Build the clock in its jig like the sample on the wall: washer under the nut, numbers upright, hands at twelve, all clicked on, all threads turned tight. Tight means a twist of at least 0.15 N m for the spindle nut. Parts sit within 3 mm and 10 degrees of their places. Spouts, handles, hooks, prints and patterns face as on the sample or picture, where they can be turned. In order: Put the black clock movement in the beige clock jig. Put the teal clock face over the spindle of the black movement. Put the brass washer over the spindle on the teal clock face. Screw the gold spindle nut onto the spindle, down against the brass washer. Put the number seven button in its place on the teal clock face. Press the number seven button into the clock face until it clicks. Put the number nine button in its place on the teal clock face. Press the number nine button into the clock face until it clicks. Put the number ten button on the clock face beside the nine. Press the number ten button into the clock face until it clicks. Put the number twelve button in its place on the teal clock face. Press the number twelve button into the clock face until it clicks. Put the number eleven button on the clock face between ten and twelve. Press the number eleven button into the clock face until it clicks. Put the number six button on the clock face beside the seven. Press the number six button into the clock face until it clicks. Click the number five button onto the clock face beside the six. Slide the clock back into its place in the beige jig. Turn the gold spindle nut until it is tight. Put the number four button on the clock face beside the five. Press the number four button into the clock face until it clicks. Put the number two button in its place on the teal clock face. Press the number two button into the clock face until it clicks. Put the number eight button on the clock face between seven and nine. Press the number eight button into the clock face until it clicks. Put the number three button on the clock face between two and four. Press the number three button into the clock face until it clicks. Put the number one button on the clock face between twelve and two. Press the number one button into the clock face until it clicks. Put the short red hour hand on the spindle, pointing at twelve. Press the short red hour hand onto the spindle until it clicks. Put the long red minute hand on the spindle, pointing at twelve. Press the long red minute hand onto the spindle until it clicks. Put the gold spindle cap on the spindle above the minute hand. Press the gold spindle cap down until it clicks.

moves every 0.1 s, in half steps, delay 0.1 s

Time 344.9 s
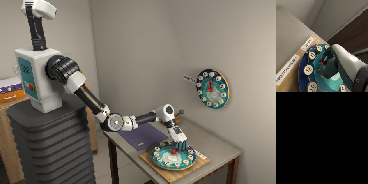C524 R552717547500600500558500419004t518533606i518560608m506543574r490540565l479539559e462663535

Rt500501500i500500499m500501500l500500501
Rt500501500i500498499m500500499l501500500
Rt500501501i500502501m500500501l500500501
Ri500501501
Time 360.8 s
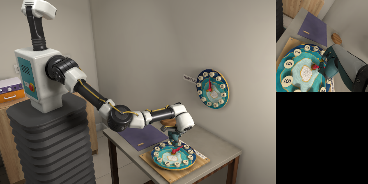C524 R543707542500600501472499596002t518535606i518558607m507545563r490543556l478542551e477639506

hold
R496496501
hold
hold
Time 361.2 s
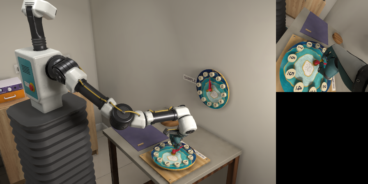C524 R543708540500600501471499596002t518535606i518558607m507545563r490543556l478542551e477640507

hold
hold
hold
R495496503
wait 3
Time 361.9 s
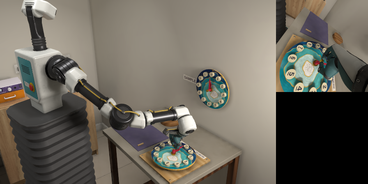C524 R543708541500600500471500596002t518535606i518558607m507545563r490543556l478542551e477640507

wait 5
R496504501
R494512500
R494516500
R496514501
R496510501
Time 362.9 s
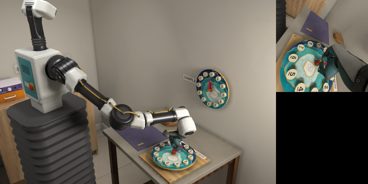C524 R543711540500600500471500596002t518535606i518558607m507545563r490543556l478542551e477641509

R496508501
hold
hold
hold
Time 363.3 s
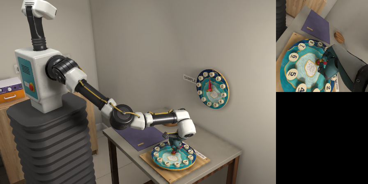C524 R543713540500600500471500596002t518535606i518558607m507545563r490543556l478542551e477642510

Rt500503499i501496498
R498494501t500499500i500499500
R498492501t500498500i500502500
R498488501t500495501i499504500
R496480501t499490500i498512500m500499503r500499502l500499501
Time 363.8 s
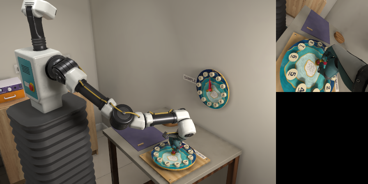C524 R543712540500600500471500596004t518533606i518559608m507545563r490543556l478542551e477641509

R496474501t499488501i498513500m500499506r500497503l501497503
R494476505t499492501i499509500r500498506l501497504
R490484512t500497500m500500506r500499504l500499504
R487492521m500500506r500500503l500500503
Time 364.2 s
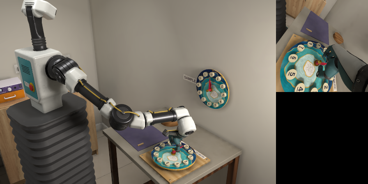C524 R543709541500600500471500596021t517521607i517571608m507544568r490540560l478539554e477640506

R485496529t500501499r500500502
R486498525r500500502l501500502
R490502514m500500501r500500502
R494512505r500500502l500500502
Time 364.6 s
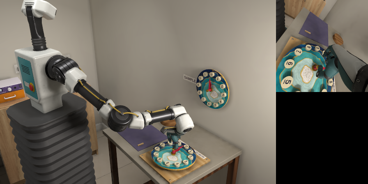C524 R541709545500600500471500596020t517522606i517571608m507543573r490541563l478540557e475641506

R498520501r500500502l500500502
R498524501r500500502
R495528503t500499502
R495526503499500502500
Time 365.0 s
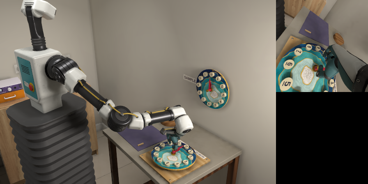C524 R541711545501600500471500596019t517524604i517571608m507543574r490541565l478539559e476643508

hold
Rt500497504
R494524505t499496504
Rt499496505
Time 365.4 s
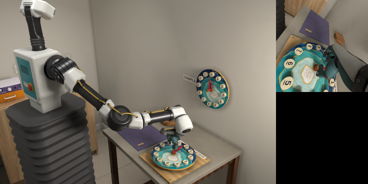C524 R541711545501600498471502596018t517524604i517571608m507543574r490541566l478539559e476643509

R493516504
R493500504t498495505
R495488503t499495506
R498480501t499496505
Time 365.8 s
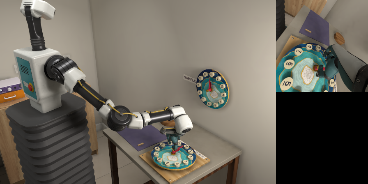C524 R540711546501600499471502596020t517522606i517571608m507543574r490541566l478539559e476642507

R501472496502504501500
R504468489502510501500t499500500
R515472471500526500500t501502497
R531482447500544500500t501503497
